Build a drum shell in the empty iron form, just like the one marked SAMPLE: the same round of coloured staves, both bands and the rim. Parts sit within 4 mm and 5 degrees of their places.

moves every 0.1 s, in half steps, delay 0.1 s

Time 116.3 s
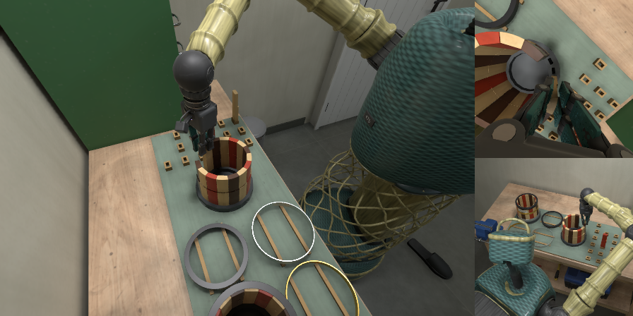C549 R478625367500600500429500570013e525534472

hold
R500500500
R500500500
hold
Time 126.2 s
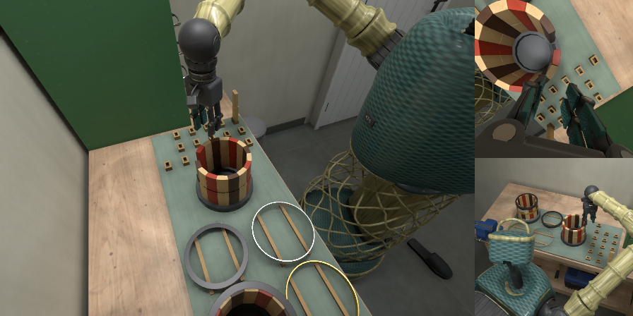C549 R482612378499600501418499558037e529531484

R525500574499584498500
R525500574502586499500e547456549
R523500575502586499500e550456545
R525498574499586498500e551460547
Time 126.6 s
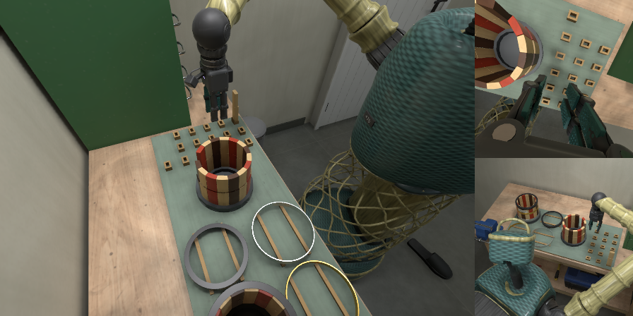C549 R487612395500600500468500595037e538523496

R525500574499584498500
R525500574500584500500
R524500572502584499500
R524500572502584499500
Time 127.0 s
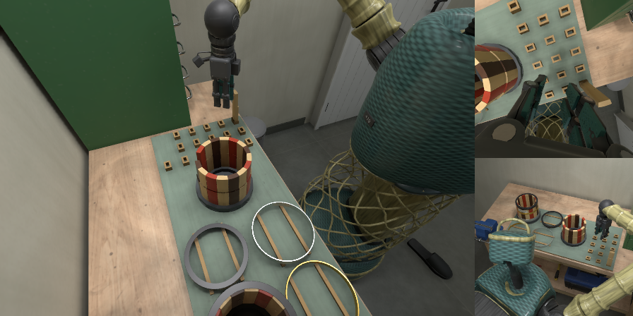C549 R492613411500600499531501595037e550515507

R523500575500584500500
R524502576500584500500
R526506575502576499500
R523514570502560499500
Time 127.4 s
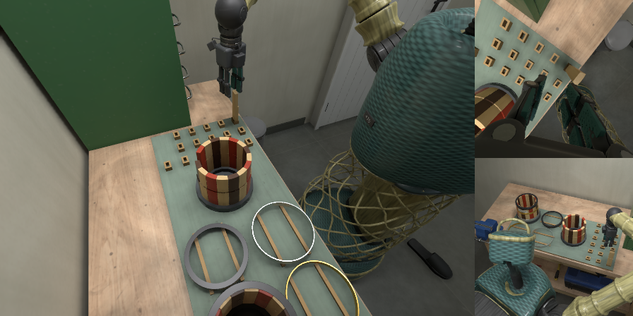C549 R497613427500600499581501559037e562508514

R517524553502534499500
R511530535502514499500
R505520516
R502506503
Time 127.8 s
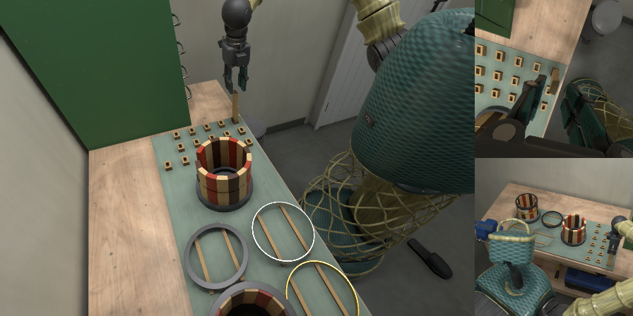C549 R501618437500600500592500539037e569506520

hold
hold
R499506498
R501514497500500500492
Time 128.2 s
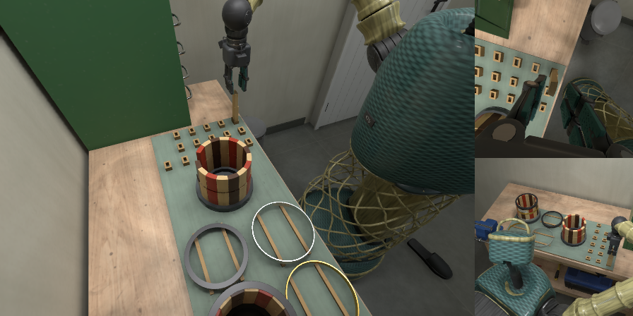C549 R501618438500600500592500539037e569506520

R501520497
R500518500
R500514500
R500508500498500501477
